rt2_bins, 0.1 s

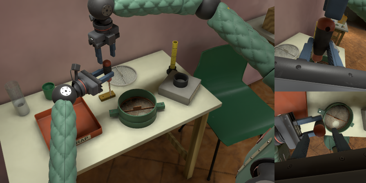R 774 68 351, 0 0 -100, -14 -99 0, 55. L 775 70 275, -15 -99 -5, -99 15 0, 33. Camera 190 665 940, 43 -59 -68, -81 -59 -1

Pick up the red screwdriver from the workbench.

0 128 127 115 128 128 128 128 128 128 128 128 128 128 182
